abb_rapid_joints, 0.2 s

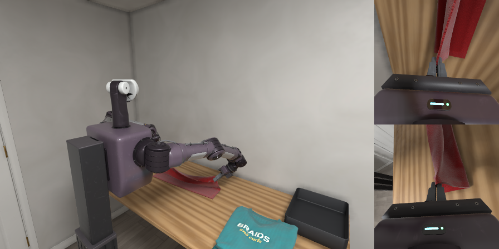R joints 86 13 -140 30 -28 84 -115, 611 -150 119, -34 62 -71, 91 1 -42, 3. L joints 103 56 -123 89 -53 -4 -140, 577 356 122, 30 3 -95, -95 -11 -30, 3. Torso joints 774. Base. Camera -375 -772 779, 73 64 -24, 66 -75 0
T_ROB_R: MoveAbsJ [86.0,13.0,-140.4,30.1,-28.3,83.6,-114.8], vmax, fine, tool0;
T_ROB_R: g_MoveTo 2.6;
T_ROB_L: MoveAbsJ [102.6,56.2,-123.3,89.5,-53.3,-4.0,-140.4], vmax, fine, tool0;
T_ROB_L: g_MoveTo 2.7;
Set_torso [773.7];
Set_base [0.0,0.0,0.0];

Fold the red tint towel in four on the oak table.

T_ROB_R: MoveAbsJ [87.2,13.6,-140.3,31.5,-28.8,83.3,-115.0], vmax, fine, tool0;
T_ROB_R: g_MoveTo 0.0;
T_ROB_L: MoveAbsJ [103.3,56.4,-122.9,89.7,-54.4,-3.7,-140.3], vmax, fine, tool0;
T_ROB_L: g_MoveTo 0.0;
Set_torso [745.8];
Set_base [0.0,-0.2,0.0];
